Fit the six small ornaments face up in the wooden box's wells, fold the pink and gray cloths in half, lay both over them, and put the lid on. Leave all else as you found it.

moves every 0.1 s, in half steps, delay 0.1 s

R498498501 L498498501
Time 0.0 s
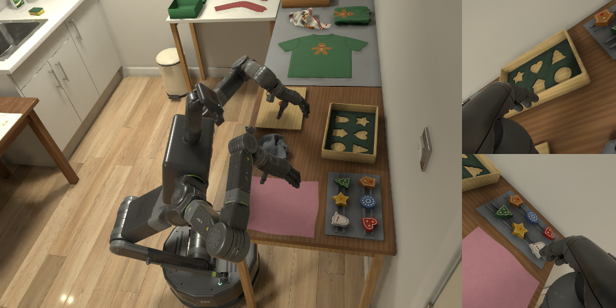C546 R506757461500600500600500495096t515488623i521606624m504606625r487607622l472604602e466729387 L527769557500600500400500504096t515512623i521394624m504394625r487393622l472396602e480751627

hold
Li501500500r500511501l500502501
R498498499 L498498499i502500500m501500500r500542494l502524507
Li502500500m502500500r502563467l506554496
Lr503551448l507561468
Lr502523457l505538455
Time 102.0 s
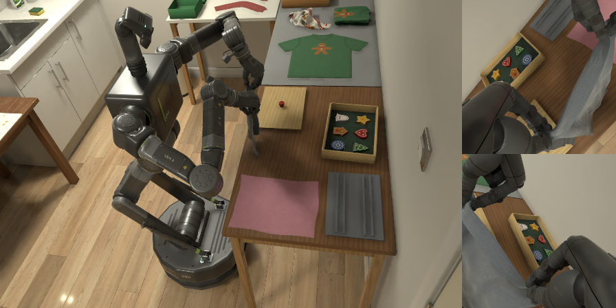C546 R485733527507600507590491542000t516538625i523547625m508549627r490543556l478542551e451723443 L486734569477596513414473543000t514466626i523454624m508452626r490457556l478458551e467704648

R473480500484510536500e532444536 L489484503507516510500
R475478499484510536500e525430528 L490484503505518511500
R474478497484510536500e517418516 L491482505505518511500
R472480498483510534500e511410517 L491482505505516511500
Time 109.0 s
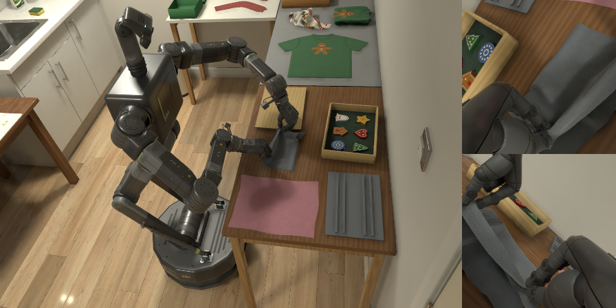C546 R495795526541591502591459503000t515538626i523547625m508549627r490543556l478542551e438752446 L516795565473594520425467557000t515465626i524453625m508451626r490457556l478458551e471731636

R494540502 L498538501
R500532500e498510507 L505530496
R501516498e501502504 L505516496
Re502498501
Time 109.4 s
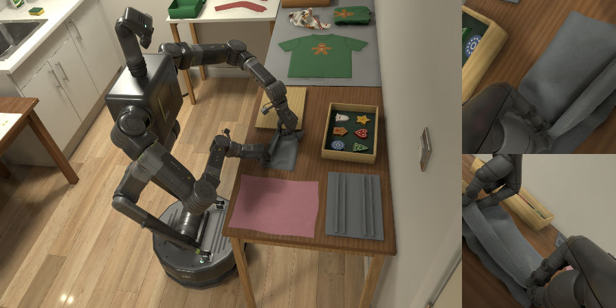C546 R495802526542591501591458503000t515538626i523547625m508549627r490543556l478542551e437755448 L517802565473594520425466557000t515465626i524453625m508451626r490457556l478458551e471734635

hold
hold
hold
R499498498t502520492i498495497m498492494r500499501l500500501 Lt502479492i498505498m497507495r500501501l500501501
Rt500505497i501509502m498505498r500498503l501497503 Lt501493497i501490502m498495498r500502503l501502504
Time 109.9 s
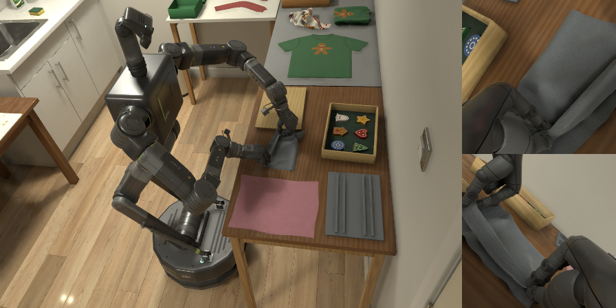C546 R495802526542591501591458503000t515538626i523547625m508549627r490543556l478542551e437755448 L517802565473594520425466557000t515465626i524453625m508451626r490457556l478458551e471734635

Rt500491499i501518501m499516499r500496507l501498505 Lt500506499i501483502m500483500r500503507l501502507
Rt500488499i501520501m499518499r500498508l501498507 Lt500510499i500480500m500482499r500501506l501501504
Rt500487500i500517499m499514500 Lt500512500i500485498m500486500r500501503
Rt500494500i500508499m499505500r500501503 Lt500506500i500493499m499495500r500500502l500500502
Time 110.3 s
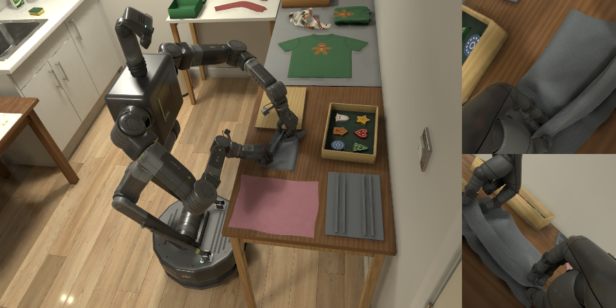C546 R495802526542591501591458503014t515532624i524560626m507563625r490540562l479539556e437754448 L517802565473594520425466557015t515468624i524440626m507437625r490460562l479460557e471734635

Ri500502499r500500502 Lr500500502
R498496499i500499500r500500501l500500501 L498496499r500500502
R496480499 L496478501r500500502l500500501
R492458500 L492456500
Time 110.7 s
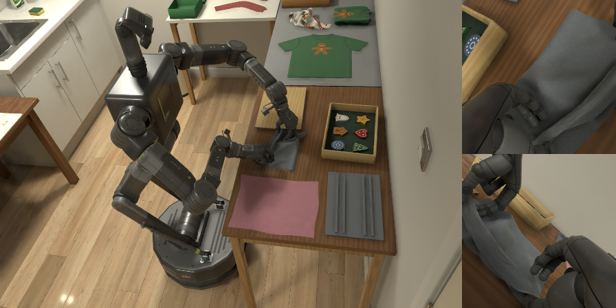C546 R495802526542591501591458503027t515526624i524568625m506568625r490540566l479539559e437754448 L517802565473594520425466557027t515474624i524432625m506432625r490460564l478460558e471734635

R488440489501500502500 L484440490499500498500e505472509
R485436471500502506500 L477438473499498498500l501500501
R484446438500502513500e491454442 L471446446499496496500
R481460410499500519500e475442418 L466460420496494495500
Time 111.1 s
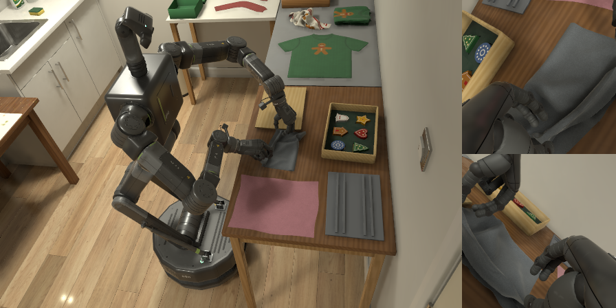C546 R493792524541591501591459502026t515526624i524567625m506568625r490540566l479539560e437751444 L514792563474594520425467557027t515474624i524433625m506432625r490460566l478461559e471730636

R480468391499500523500e459434406 L461468405496492493500
R479470387499500525500e447432407 L458470402495492491500
R479470389499500525500e441428413 L458470402495492491500
R480472391499500525500 L459474406496492493500
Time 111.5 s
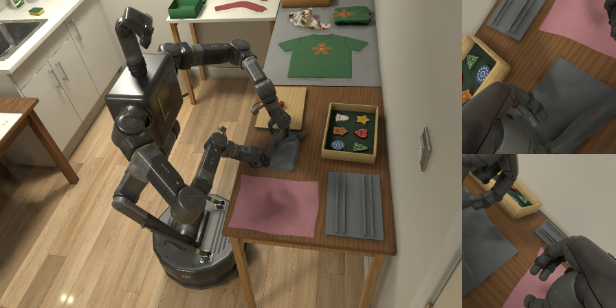C546 R488785501524597500597476502026t515526624i524567625m506568625r490540566l479539560e427735422 L506785543478596515420473554027t515474624i524433625m506432625r490460566l479461560e477731624

R481472393499500525500 L459472406496492493500
R480472391499500525500 L459472404496492493500
R480472391499500523500 L461472405496492493500
R480472391499500523500e427438459 L461472405495492491500e515498412
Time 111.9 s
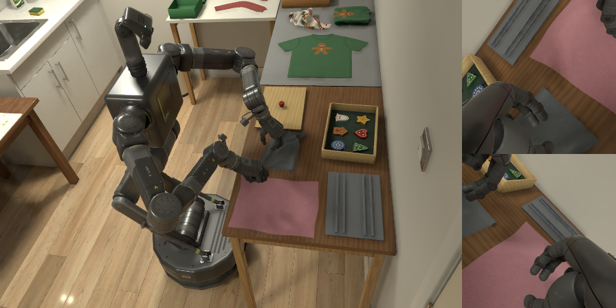C546 R484780482509600500600491503026t515526624i524567625m506568625r490540566l479539560e416725413 L499780526481598512416478550027t515474624i524433625m506432625r490460566l479461560e481732612

R481472395499500523500 L460472410493492492500e511494411
R481474401499500523500 L462474413494492493500e507492410
R484478419500500521500 L468478428496494495500
R489482441500500515500 L476482449496496495500
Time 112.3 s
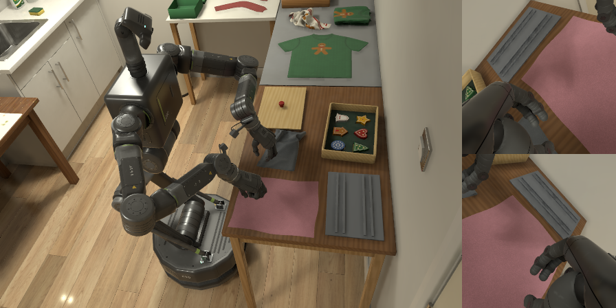C546 R480775460494600500600506503026t515526624i524567625m506568625r490540566l479539560e402714406 L492775507486599508413484546027t515474624i524433625m506432625r490460566l479461560e483731594

R494488466500500508500 L486490473
L493496492
L498498501500500500500
R497498505498500501500
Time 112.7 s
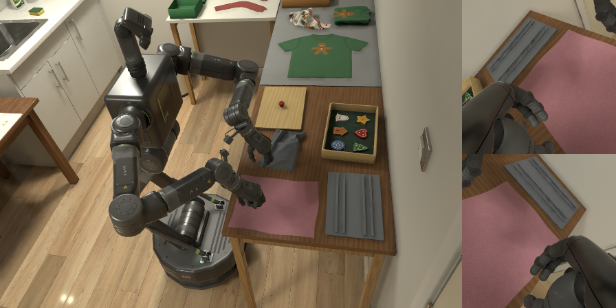C546 R478773451487599500599513503026t515526624i524567625m506568625r490540566l479539560e397712405 L489773500488599506411487544027t515474624i524433625m506432625r490460566l479461560e483731587

hold
hold
L499498502
hold
R499498504 L500498506
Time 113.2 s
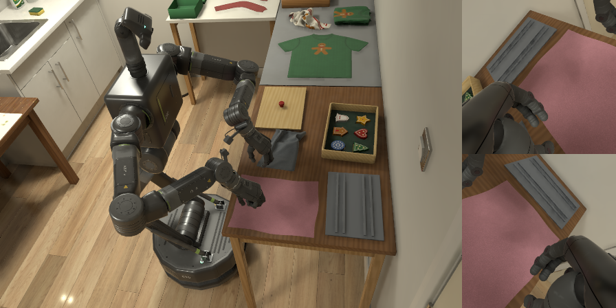C546 R478773452486599500599514503026t515526624i524567625m506568625r490540566l479539560e397712405 L489773500488599506411486544027t515474624i524433625m506432625r490460566l479461560e483731587

hold
R499498504
hold
hold
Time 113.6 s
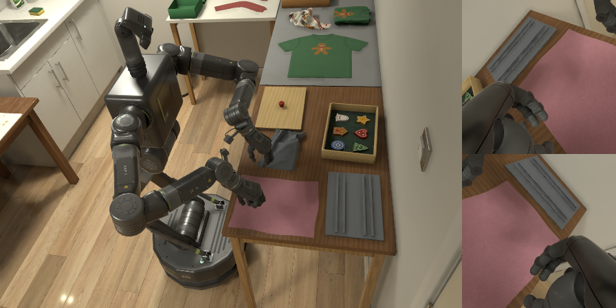C546 R478773452486599500599514503026t515526624i524567625m506568625r490540566l479539560e398712405 L489773500488599506411486544027t515474624i524433625m506432625r490460566l479461560e483731587

R508514500499500498500t500498500i500502500m500501500 L509514503499498498500t500501500i500499500m500499500
R520532496500500494500t500493500i500507500m500507500 L520534503496498495500t500507500i500493500m500493500
R533556492499502490500t500490500i500510500m500510500 L534556502495496491500t500509500i500490500m500491500
R544568487500502487500 L544568499495496489500t500508500
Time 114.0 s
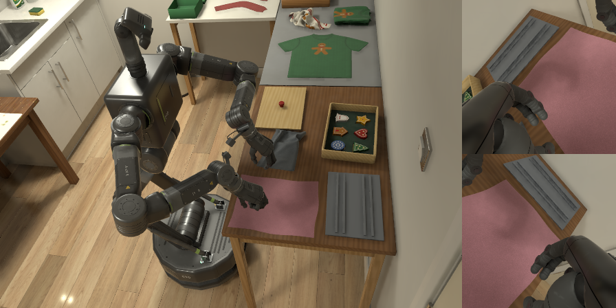C546 R481778451489599500599511502035t515522624i524572625m506572625r490540566l479539560e399713405 L492778500490599505411489544034t515478624i524429626m506428625r490460566l479461560e482733588

R548576486500502487500t500496500 L548578500495496489500
R546574486500502487500i500501500 L548576498494496487500e487530504
R535564492500502487500 L537566499495498489500
R523550493499502490500 L525552501495498491500
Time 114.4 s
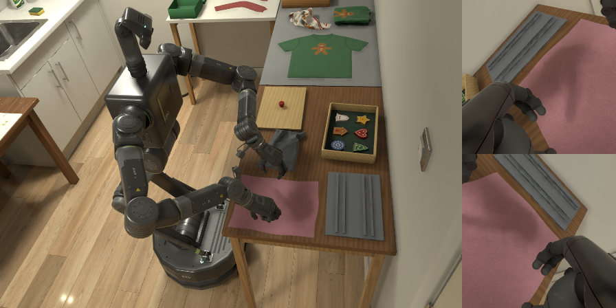C546 R491793448497600500600503501046t515516624i524578625m506578625r490540566l479539560e404720407 L502793499498600501409497541046t515484624i524423625m506423625r490460566l479461560e480739589

R514540498 L513540502
R506534500 L505534503
R502532501 L502532501
R500528500 L501530502
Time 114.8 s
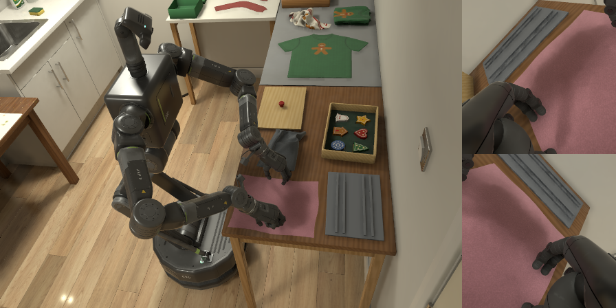C546 R494803447500600500600500500046t515516624i524578625m506578625r490540566l479539560e406725409 L505803499500600500409500541046t515484624i524422625m506423625r490460566l479461560e477744589

R500516500 L498516501
R499506502 Lm500499500
hold
hold
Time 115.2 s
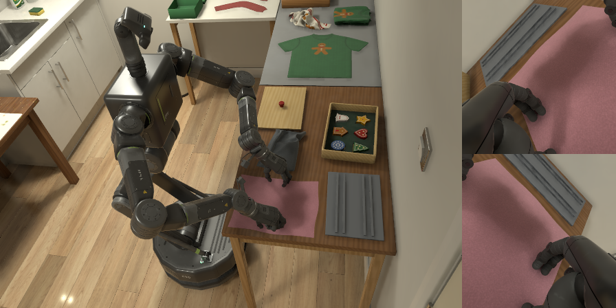C546 R494804447500600500600500500047t515516624i524577625m506578625r490540566l479539560e407726410 L505804499501600500409501541046t515484624i524422625m506423625r490460566l479461560e477745588

hold
Rt500505500i500495500m500496500 L499504502t500495500i500505500m500505500
hold
Ri500495500m500496500 Li500505500
Rt500505500i500495500m500496500 Lt501496500i500505500m500505500
Ri500495500m500496500 Lt501496500i500505500
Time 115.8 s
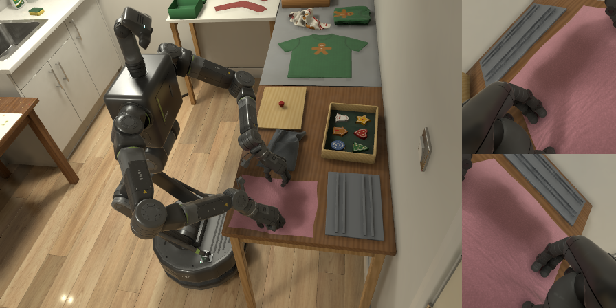C546 R494804447500600500600500500040t514518624i524573625m506574625r490540566l479539560e407726410 L505804499500600499409501541039t514481624i524427625m506427625r490460566l479461560e477745588

Rt501504500i500495500m500496500 Lt501496500i500506500m500505500
Rt501505500i500495500m500496500 Lt501496500i500506500m500505500
Ri500494500m500496500 Lt500495500i499506500m500505500
Rt501505500i500494500m500496500 Li499506500m500505500
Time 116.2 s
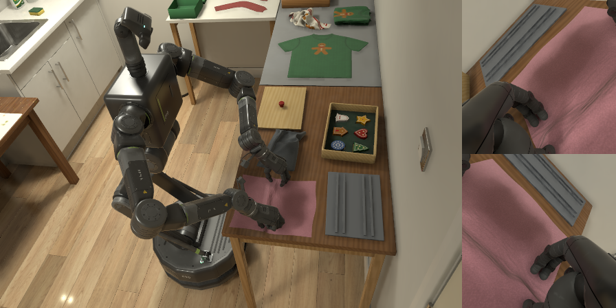C546 R494804447500600500600500500033t514521624i524569626m506569625r490540566l479539560e407726410 L505804499501600499409501541031t515479624i524432626m506433625r490460566l479461560e477745588

Rt500505500i500494500m500496500 Lt500495500i499507500m500505500
Rt500505500i499493500m500496500 Lt500495500i500507499m500505500
Rt500505500i499493499m500496500 L497506505t500495500i500508499m500505500
Rt500505500i499492499m500496500 Lt500495500i500507499m500505500
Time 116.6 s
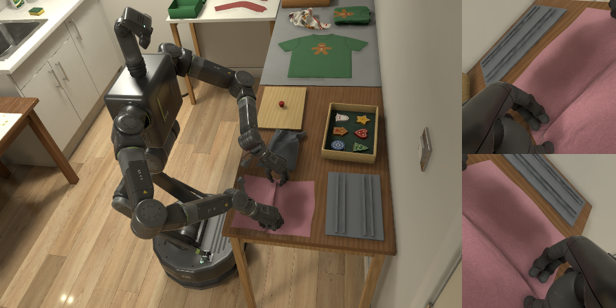C546 R494804447501600500600499501023t515526625i524563626m506564625r490540566l479539560e407726410 L505804499501600499409501541020t515474624i524438626m506439625r490460566l479461560e477745588

Rt500506500i500494500m500496501 Lt500495500i500505500m500505500
Ri500495500m500496500 Lt500494500i500505500m500505500
Rt500506500i500495500m500495500 Lt500494500i500505500m500505500
Rt500506500i500494500m500494500 Lt500493500i500505500m500505500
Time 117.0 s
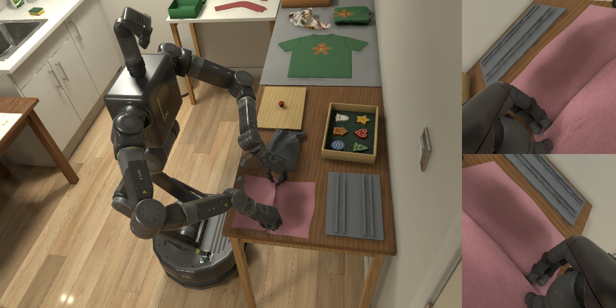C546 R494804447500600500600500500011t515530625i524555626m506559626r490540566l479539560e407726410 L505804499500600499409501541010t515470625i524446625m506445626r490460566l479461560e477745588

Rt500507499i500494499 Lt500492499i500505499m500505499
Rt500508500m500495500 Lt500491499i499505499m500505500
Rt500506500i500497499m500494500 Lt501492499
Rt500503499 Lt501492499
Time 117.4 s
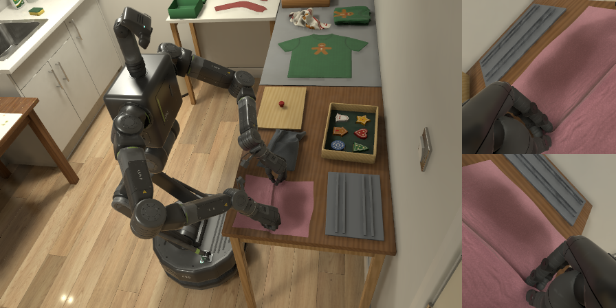C546 R494804447500600500600500500002t515534625i524548625m506553626r490540566l479539560e407726410 L505804499500600499409501541000t514465625i524451625m506451625r490460566l479461560e477745588

Rt501510498i499497499m500497499 Lt501489497i498504499m500504498l500500499
Rt501519494i497493497m500495496r500500498l500501498 Lt502480493i497508497m499508495r500500497l500500497
R498506501t502527491i496490496m499492495r500500497l501500497 Lt503473489i496512495m499511493
Rt502528489i496489495m499490494r500500497l501501497 Lr500500497
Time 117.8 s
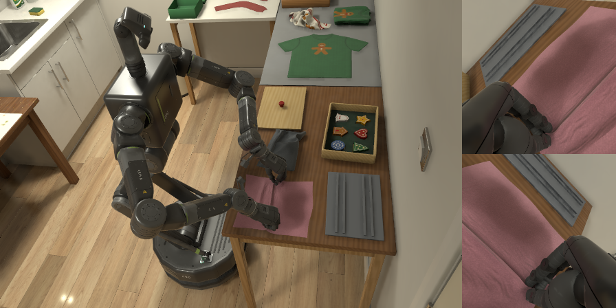C546 R494804447500600500600500500000t515536626i524548625m506550626r490540566l478539559e407726410 L505804499500600499409501541000t514464625i523452625m506452626r490460565l479460559e477745588

Rr500500497l501501497 Lr500500497l501499498
Rr500500497 Lt504475490l501499498
Rr500500497l500500498 Lr500500497l501499498
R498498499r500500497l500500498 L502498506r500500497l500500498
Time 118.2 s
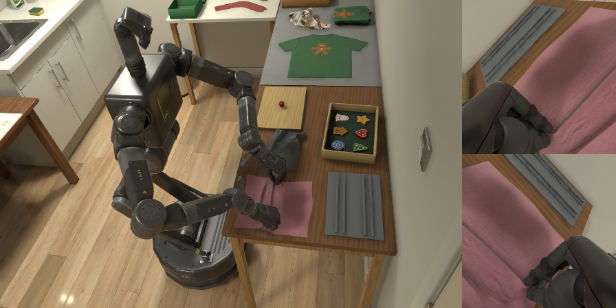C546 R494804448500600500600500501000t515537625i525548625m507550625r490540562l479540555e407726410 L505804499500600499409501541000t513463625i524452625m503454625r490460561l479460555e477745588

R498482499l500500498e498484494 L502482506l500500498
R499468498r500501497l500501498 L501468504m501507496r500499497l500500498e511482503
R499460498l500501498 L499462504l500499498e511478503
R496468499 L498468507
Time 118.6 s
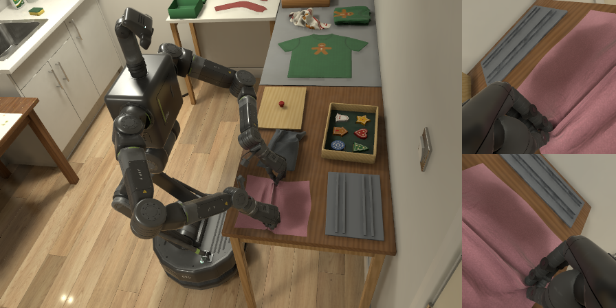C546 R494802448500600500600500500000t516537625i526548625m507550625r490540558l479540553e407724409 L505802499500600499409500541000t515459624i524451625m505458622r490460558l479459553e478744588

R496480499r500501499l500501499 L498482507r499499499l500499499
hold
Rr499501499 Lr500499499
Rr499501499 Lr500498499
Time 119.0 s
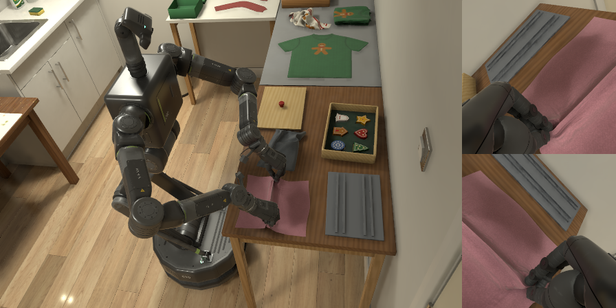C546 R494798448500600500600500500000t516537625i526548625m507550625r490542557l478542551e406722408 L505798499500600499409500541000t515459624i524451625m506458622r490458556l478458551e479742589

hold
R499488498r500501499 L501488504
R501474498 L503474503
R503458497 L506458505
R504450499 L506450505
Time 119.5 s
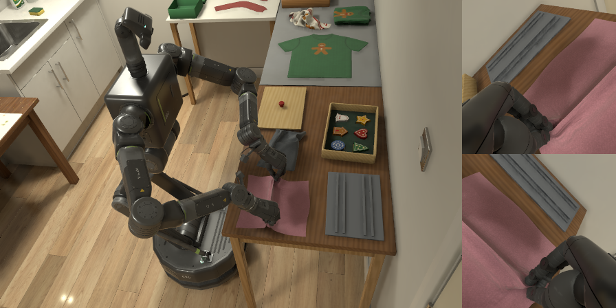C546 R494796447500600500600500500000t516537625i526548625m507550625r490543556l478542551e406722408 L505796498500600499409501541000t515459624i524451625m506458622r490457556l478458551e479741589

R502450499 L506450505
R501458498 L504456505
R501470498 L501472504
L501486504
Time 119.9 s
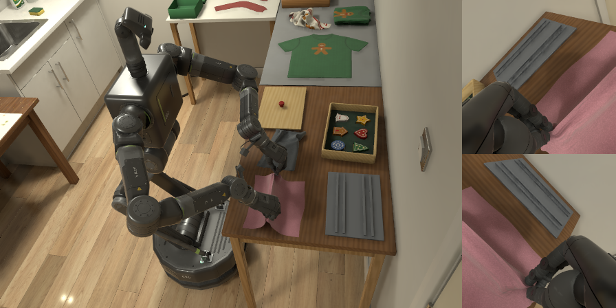C546 R495787447500600500600500500000t516537625i526548625m507550625r490543556l478542551e405719407 L506787498500600499409501541000t515459624i524451625m506458622r490457556l478458551e481737589

hold
hold
hold
R500476506 L502476512
R502452514 L504452520e512470513
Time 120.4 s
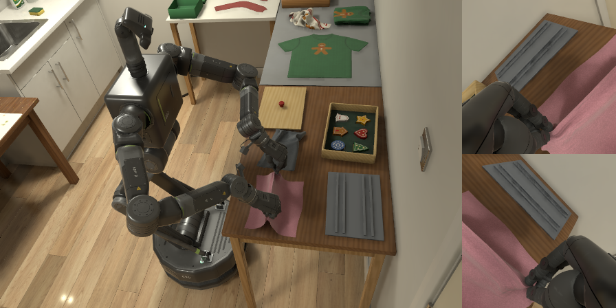C546 R496786447500600500600500500000t516537625i526548625m507550625r490543556l478542551e405718407 L506786498500600499409500541000t515459624i524451625m506458622r490457556l478458551e481737589

R505424524 L509426529
R508410535 L512412540
R513406550500502500500 L520408554
R516412566500504500500e548474515 L527414569502504499500
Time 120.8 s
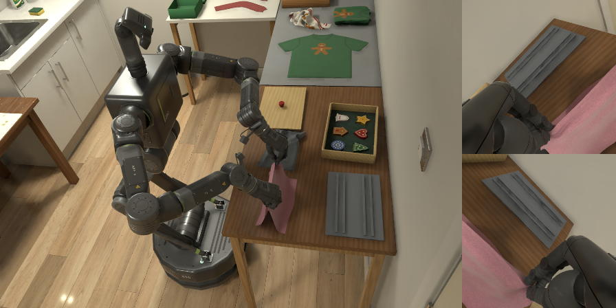C546 R497771453501600500600499500000t516537625i526548625m507550625r490543556l478542551e409714408 L508771504500600499409501541000t516459624i525451625m506458622r490457556l478458551e484728596

R520424580498506501500e563476523 L533424582502506499500
R523434589498508501500e577476533 L536434592500508500500
R522446596498508501500 L537446597501508502500
R523454599500508500500 L539456601500508500500e483472591
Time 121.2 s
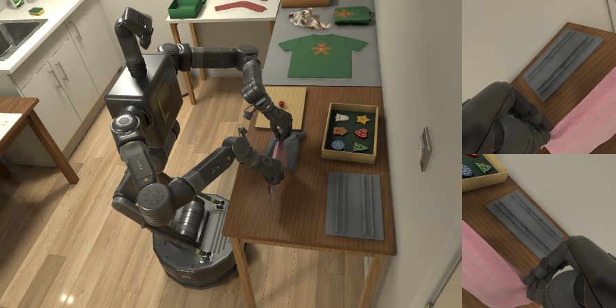C546 R501759466501600500600499496000t516537625i526548625m507550625r490543556l478542551e419710412 L514759517501600499410501544000t516459624i525451625m506458622r490457556l478458551e485723607

R527464603499506498500 L539466603499508498500e476476593
R527472605499506496500 L540474607499506496500
R527482605498506494500 L538484608499506496500
R528488607498506494500 L539488609498506494500
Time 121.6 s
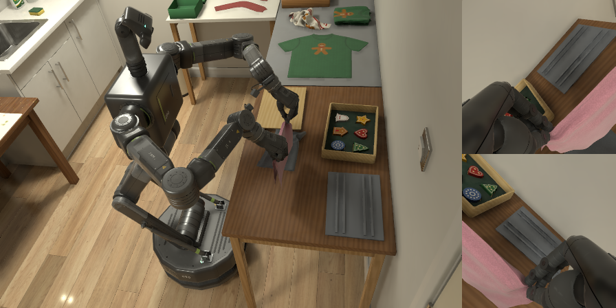C546 R507752486502600500600498492000t516537625i526548625m507550625r490543556l478542551e436708423 L522752536501600499412502548000t516459624i525451625m506458622r490457556l478458551e480718625

R528492607498506494500 L539490609498506494500
R528494607498506494500e566496589 L539492609498504494500
R527494603500504494500e558494589 L538494606498504494500
R524494593500504494500e549494588 L535494596496504495500
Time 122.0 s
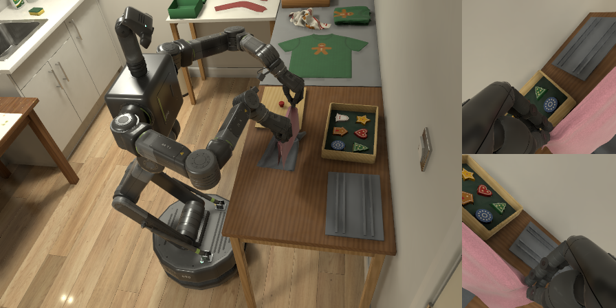C546 R514751511506600499599494488000t516537625i526548625m507550625r490543556l478542551e454708444 L531750560505600497414506551000t515459624i525451625m506458622r490457556l478458551e470718644

R520494573498504494500 L527496577499504496500
R513494550 L519494555
R505496524 L509494529499502498500
L503496510
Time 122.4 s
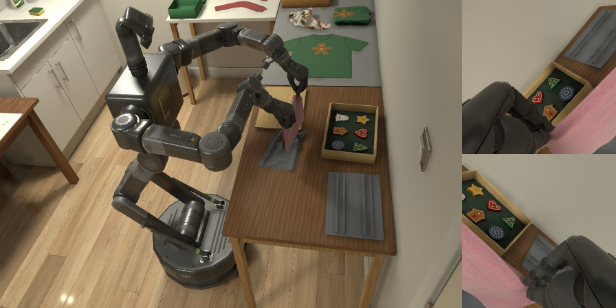C546 R518750524508600498599491486000t516537625i526548625m507550625r490543556l478542551e459707454 L537750573507600495416509553000t515459624i524451625m506458622r490457556l478458551e465717649

hold
hold
hold
B501500500
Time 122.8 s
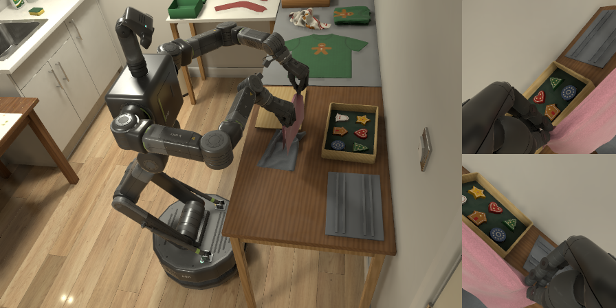C546 R519750525509600499599491486000t516537625i526548625m507550625r490543556l478542551e459707455 L537750574507600495416509553000t515459624i524451625m506458622r490457556l478458551e464717650

B507503502
B519508506
B532514510
B542519514
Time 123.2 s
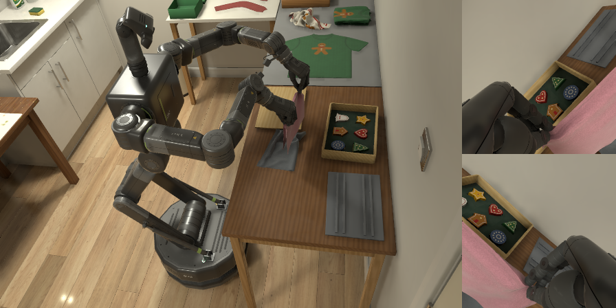C546 R521749527510600499599490487000t516537625i526548625m507550625r490543556l478542551e464707457 L539749576508600495416510553000t515459624i524451625m506458622r490457556l478458551e467717651

B548522515
B548522515
B542519513
B532514511
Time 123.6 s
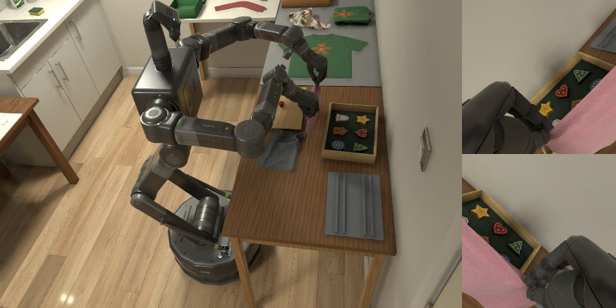C546 R548751539508600499599492491000t516537625i526548625m507550625r490543556l478542551e494708467 L564751589507600495413509549000t516459624i525451625m506458622r490457556l478458551e487717662

B518508507
hold
hold
hold
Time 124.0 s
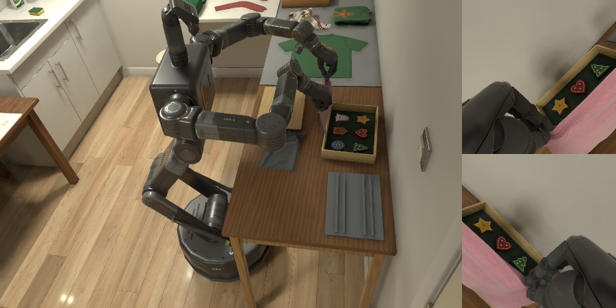C546 R554750543509600499599491493000t516537625i526548625m507550625r490543556l478542551e499707469 L569750594508600495412509547000t516459624i525451625m506458622r490457556l478458551e490717664

hold
hold
hold
hold
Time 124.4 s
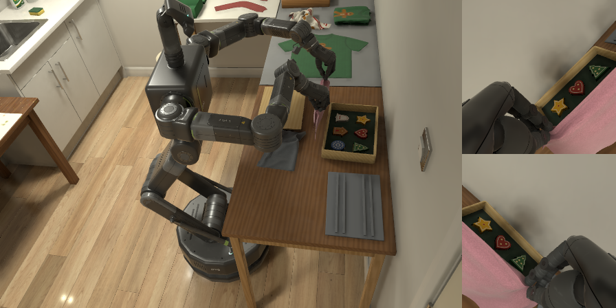C546 R553750543509600499599491493000t516537625i526548625m507550625r490543556l478542551e499707469 L568750593508600495412509547000t516459624i525451625m506458622r490457556l478458551e490717664

hold
hold
hold
hold
